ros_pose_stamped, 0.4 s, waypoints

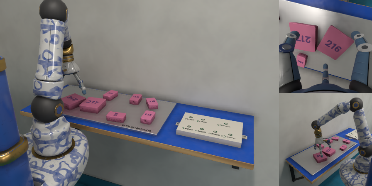R 398 130 84, -7 -17 -98, 32 93 -19, 142, tips 0 -81 146, 69 40 146, -69 40 146. Base. Camera -583 -606 584, 85 33 -40, 36 -93 0
pose: {position: {x: 0.3980, y: 0.1305, z: 0.0841}, orientation: {x: -0.164, y: -0.982, z: 0.091, w: 0.022}}
gripper: {position: 0.1421}
thumb: {thumb_x: 0.0000, thumb_y: -0.0808, thumb_z: 0.1463}
index: {index_x: 0.0689, index_y: 0.0399, index_z: 0.1464}
middle: {middle_x: -0.0689, middle_y: 0.0400, middle_z: 0.1463}
base: {forward: 0.0000, left: 0.0000, turn_left: 0.000}

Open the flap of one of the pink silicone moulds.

pose: {position: {x: 0.3960, y: 0.1239, z: 0.0831}, orientation: {x: -0.164, y: -0.979, z: 0.121, w: 0.023}}
thumb: {thumb_x: 0.0000, thumb_y: -0.0801, thumb_z: 0.1464}
index: {index_x: 0.0696, index_y: 0.0397, index_z: 0.1465}
middle: {middle_x: -0.0685, middle_y: 0.0393, middle_z: 0.1462}
base: {forward: 0.0000, left: -0.0001, turn_left: 0.000}
